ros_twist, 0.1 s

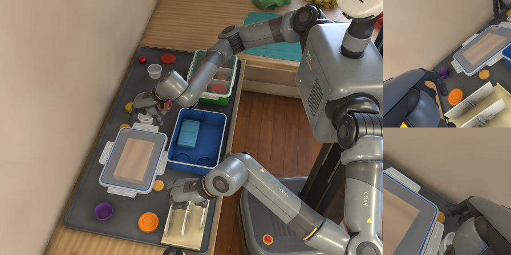R 645 -107 75, 0 0 -100, 93 -38 0, 71, tips 17 -13 122, 29 105 124, 6 44 75, -13 40 67. L 523 270 147, 1 1 -100, -97 26 -1, 30, tips 17 -15 108, 27 -78 109, 6 -44 75, -13 -41 66. Camera 549 785 1126, -5 -63 -78, -100 7 0

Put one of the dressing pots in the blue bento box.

right_twist: {linear: {x: 0.001, y: -0.008, z: -0.102}, angular: {x: 0.00, y: 0.00, z: 0.00}}
right_gripper: {position: 0.071}
right_thumb: {thumb_x: 0.000, thumb_y: 0.000, thumb_z: 0.000}
right_index: {index_x: 0.000, index_y: 0.000, index_z: 0.000}
right_middle: {middle_x: 0.000, middle_y: 0.000, middle_z: 0.000}
right_ring: {ring_x: 0.000, ring_y: 0.000, ring_z: 0.000}
left_twist: {linear: {x: 0.001, y: -0.001, z: 0.000}, angular: {x: 0.00, y: 0.00, z: 0.00}}
left_gripper: {position: 0.029}
left_thumb: {thumb_x: 0.000, thumb_y: 0.000, thumb_z: 0.000}
left_index: {index_x: 0.000, index_y: 0.000, index_z: 0.000}
left_middle: {middle_x: 0.000, middle_y: 0.000, middle_z: 0.000}
left_ring: {ring_x: 0.000, ring_y: 0.000, ring_z: 0.000}
